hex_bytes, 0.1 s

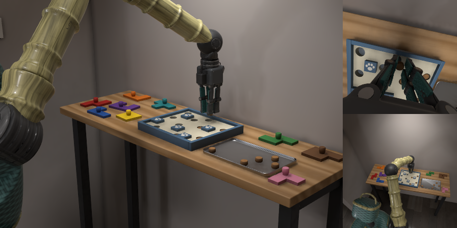R 127 528 1682, 1 100 0, 60 -1 -80, 19. Base. Camera 597, 0 31 95, 100 1 0

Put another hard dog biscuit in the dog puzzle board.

8027EC800800800800E08800800800
